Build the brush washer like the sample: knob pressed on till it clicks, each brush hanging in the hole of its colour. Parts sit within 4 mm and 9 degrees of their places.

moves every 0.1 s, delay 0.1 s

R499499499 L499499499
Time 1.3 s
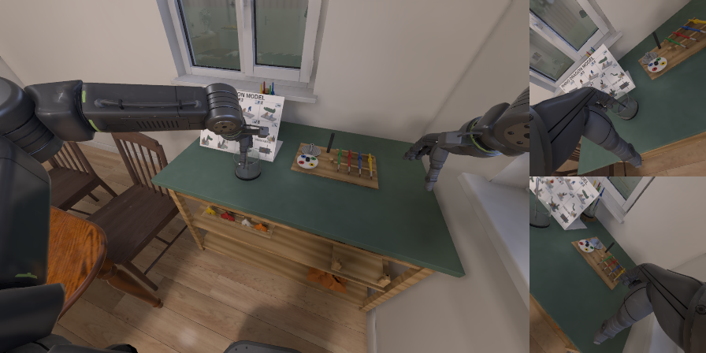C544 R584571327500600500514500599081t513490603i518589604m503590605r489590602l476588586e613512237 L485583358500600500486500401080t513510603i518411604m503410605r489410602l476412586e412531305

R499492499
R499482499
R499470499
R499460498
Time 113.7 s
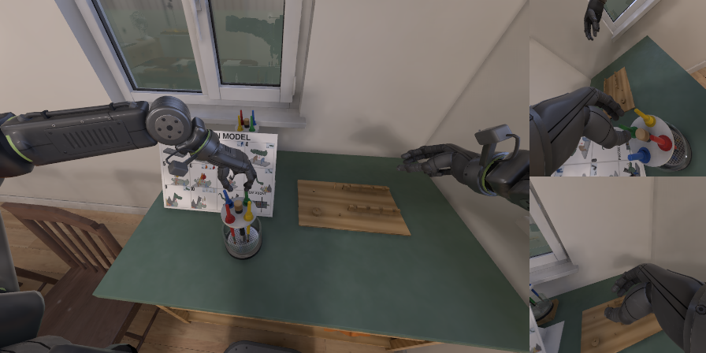C544 R574566327444565552568500573026t513520605i520559606m505559605r492534556l482533550e627550226 L483584327501600501401501483025t513480604i519442606m506442605r492466555l482467550e392541293

L496508497500507500500
L498506498500504500500
L499503499
hold
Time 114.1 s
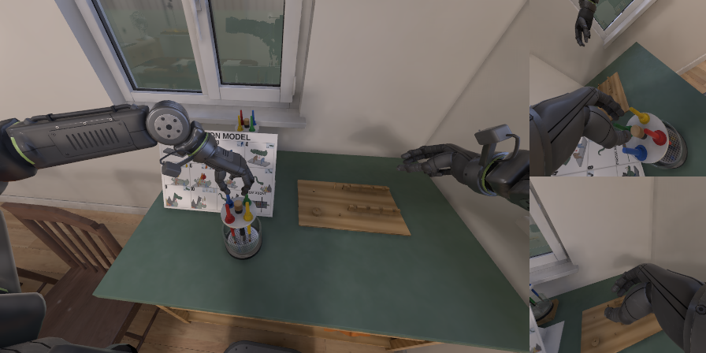C544 R574566327444565552568500573026t513520605i520559606m505559605r492534556l482533550e627550226 L481586326501600500400501494025t513480604i519442606m506442605r492466555l482467550e391543293

hold
hold
hold
hold
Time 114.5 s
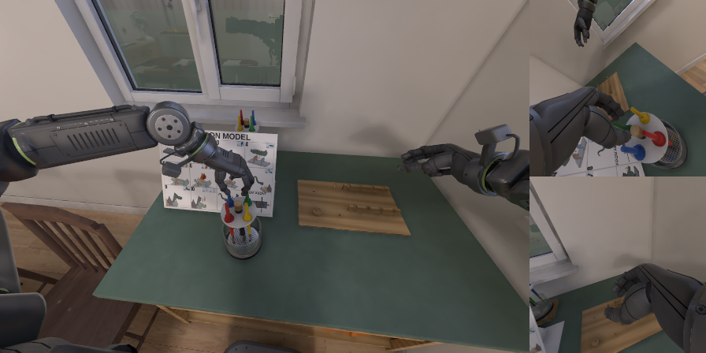C544 R574566327444565552568500573026t513520605i520559606m505559605r492534556l482533550e627550226 L481586326501600500400501494025t513480604i519442606m506442605r492466555l482467550e391543293

hold
hold
hold
hold
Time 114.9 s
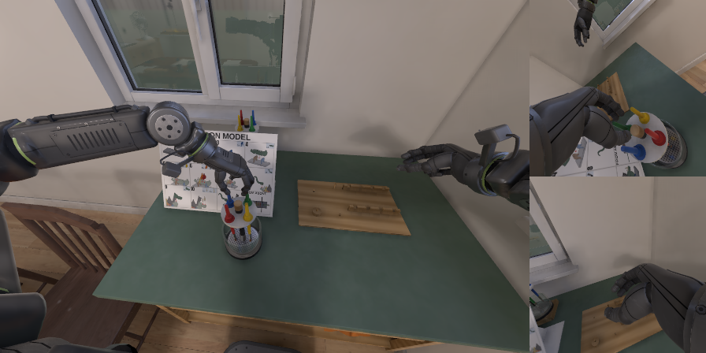C544 R574566327444565552568500573026t513520605i520559606m505559605r492534556l482533550e627550226 L481586326501600500400501494025t513480604i519442606m506442605r492466555l482467550e391543293

hold
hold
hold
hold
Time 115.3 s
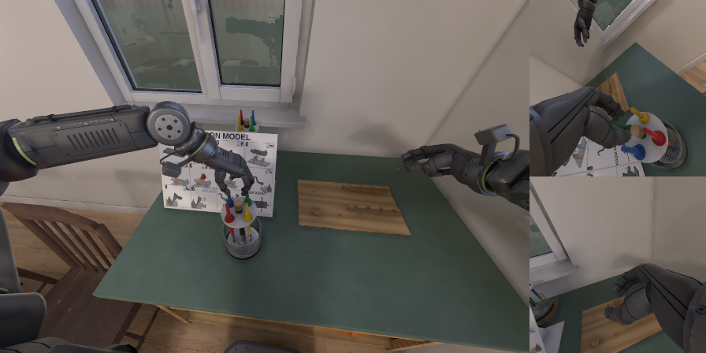C544 R574566327444565552568500573026t513520605i520559606m505559605r492534556l482533550e627550226 L481586326501600500400501494025t513480604i519442606m506442605r492466555l482467550e391543293

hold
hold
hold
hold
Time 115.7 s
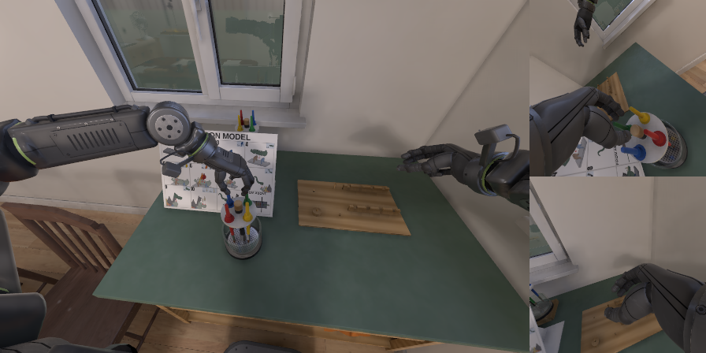C544 R574566327444565552568500573026t513520605i520559606m505559605r492534556l482533550e627550226 L481586326501600500400501494025t513480604i519442606m506442605r492466555l482467550e391543293

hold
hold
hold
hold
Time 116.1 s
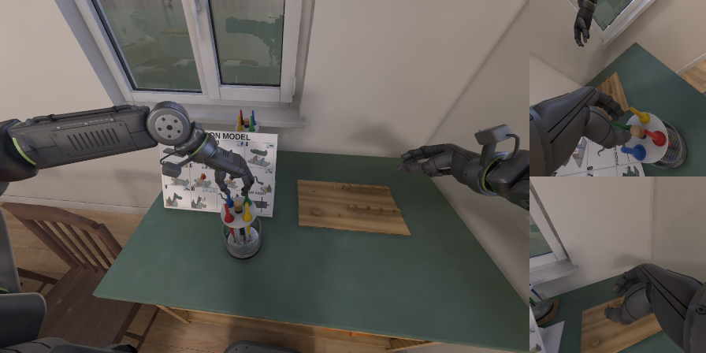C544 R574566327444565552568500573026t513520605i520559606m505559605r492534556l482533550e627550226 L481586326501600500400501494025t513480604i519442606m506442605r492466555l482467550e391543293

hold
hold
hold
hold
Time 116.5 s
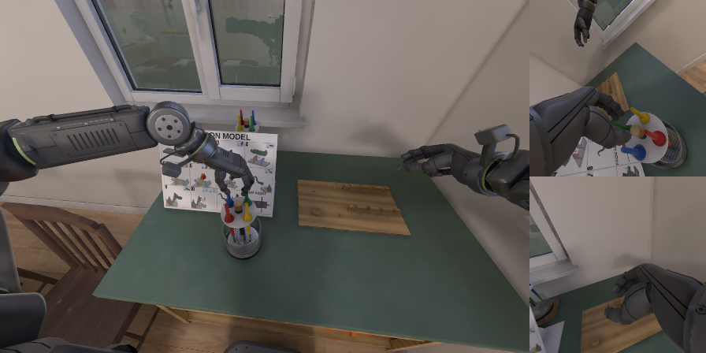C544 R574566327444565552568500573026t513520605i520559606m505559605r492534556l482533550e627550226 L481586326501600500400501494025t513480604i519442606m506442605r492466555l482467550e391543293

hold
L499501499500497500500
L500503498500494500500
L500504498500491501500e499495498
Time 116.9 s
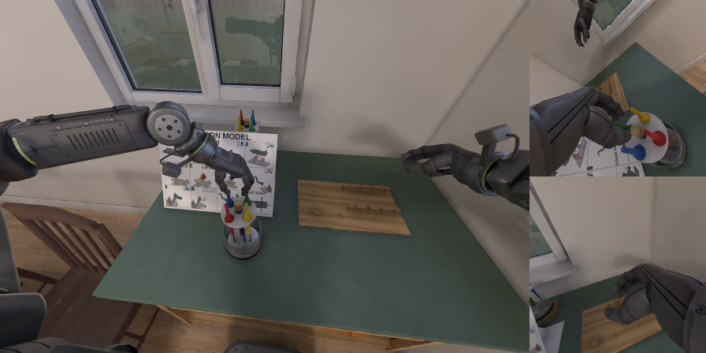C544 R574566327444565552568500573026t513520605i520559606m505559605r492534556l482533550e627550226 L481586326500600500400500492025t513480604i519442606m506442605r492466555l482467550e391543293

L500505498500490501500
L499508499500491501500
L499512499500493500500
L499517499
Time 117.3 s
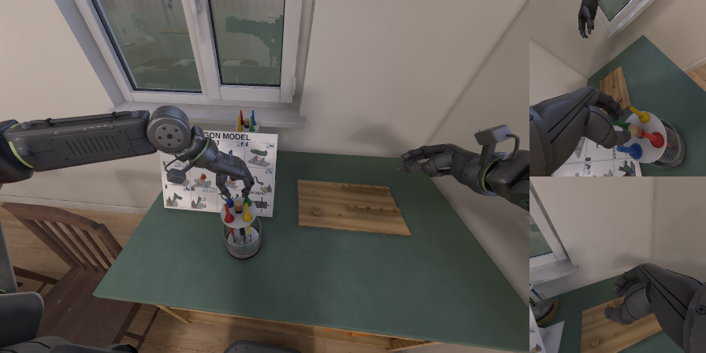C544 R574566327444565552568500573026t513520605i520559606m505559605r492534556l482533550e627550226 L481588326500600500402499482025t513480604i519442606m506442605r492466555l482467550e391542293

L499520499
L499521499
L500519499t500497500i500504500m500503500
L500513499t500494500i500506500m500506500
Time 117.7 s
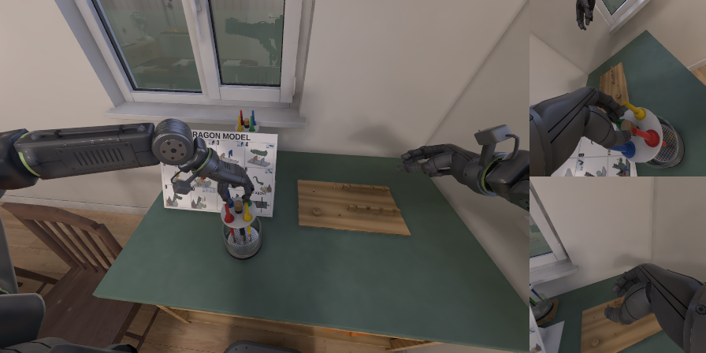C544 R574566327444565552568500573026t513520605i520559606m505559605r492534556l482533550e627550226 L481596326500600500402500479025t513480604i519442606m506442606r492466555l482467550e390545293

L500507498501499500500i500506500
Lt500495500i500507500m500506500
Lt500497499i500503499m499502499
L499500499t500495498m499503498r500500498l500500498
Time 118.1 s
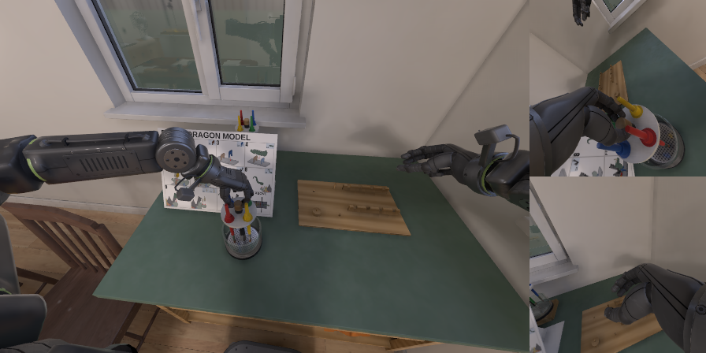C544 R574566327444565552568500573026t513520605i520559606m505559605r492534556l482533550e627550226 L481598326500600500402500478017t513476605i520447606m506446606r492466555l482467550e390545293

hold
Lm500502499r500500497
Lt501496499l500500498
L499499499l500499498
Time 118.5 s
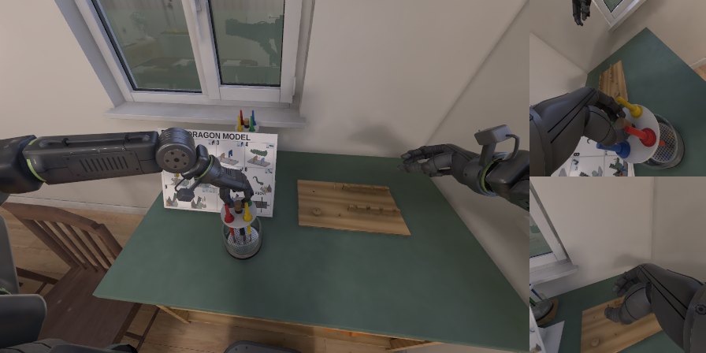C544 R574566327444565552568500573026t513520605i520559606m505559605r492534556l482533550e627550226 L481598326500600500402500478016t513476604i520447606m505446605r492466553l482467548e390545293

L499497499r500499498
L499496499
L499496499
L499496499
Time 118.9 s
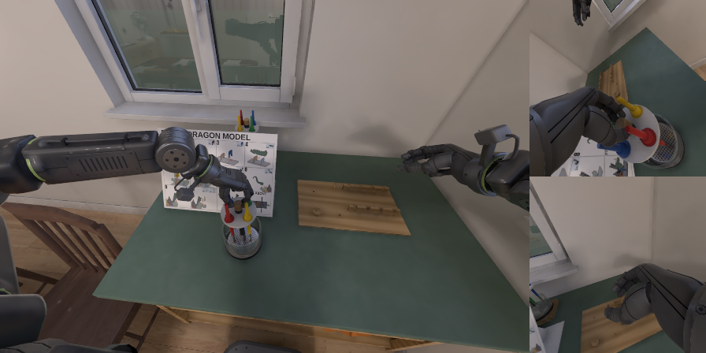C544 R574566327444565552568500573026t513520605i520559606m505559605r492534556l482533550e627550226 L481598325500600500402500478017t513476604i520447606m505446605r492466551l482466546e390545293

hold
Lt499496499i499503499m500503499
hold
Lt499498500
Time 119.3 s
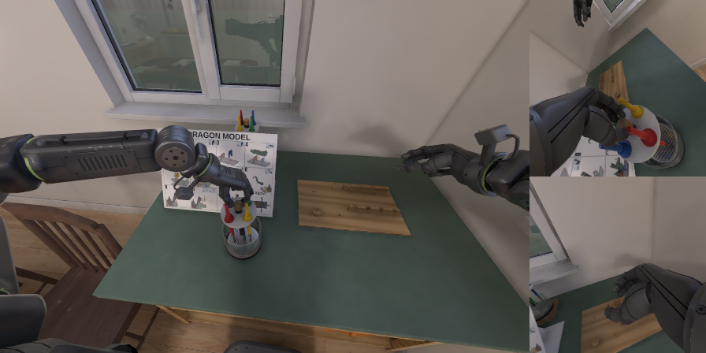C544 R574566327444565552568500573026t513520605i520559606m505559605r492534556l482533550e627550226 L481597326500600500402500478016t513475604i520447605m505446605r492466551l482466546e390545293

Lt500497500
Lt500499500i500502500m500502500
Lt500500499i500499500m500499500
Lt500501500
L499500499500499500500t500502500i500498500m500498500
L499494499t500503500i500498500m500498500
L500482499i500497500m500497500
L498472497500499500500t500498500i500500499m500501500r500500501l500500501e499488496
